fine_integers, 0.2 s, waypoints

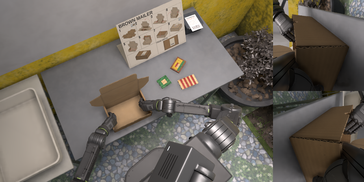R 429 -186 811, 63 -26 -74, 27 96 -11, 4, tips 8 33 102, 14 49 103, 4 49 105, -10 48 102, -23 47 91. L 482 36 811, 66 -13 -74, 18 98 -1, 3, tips 8 -34 102, 14 -49 103, 3 -50 104, -10 -52 101, -24 -52 92. Base. Camera 145 100 2050, 28 -22 -93, -62 -78 0
42944,-18553,81089,2781,23973,-2577,365,807,3252,10245,1408,4870,10300,353,4884,10458,-1039,4849,10204,-2270,4742,9101,48155,3602,81138,2154,23955,-950,328,777,-3397,10185,1419,-4936,10321,323,-5034,10429,-1034,-5157,10137,-2409,-5169,9155,0,0,0

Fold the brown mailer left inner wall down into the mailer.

43031,-18521,80991,2798,23999,-2567,0,1646,6755,8047,1666,3342,9567,414,3706,9872,-987,4406,10055,-2260,4685,9084,48220,3572,79711,2199,23971,-836,0,1812,-6750,7996,1641,-3394,9678,397,-3965,9960,-952,-4763,9989,-2256,-5020,9104,-7,-15,-5
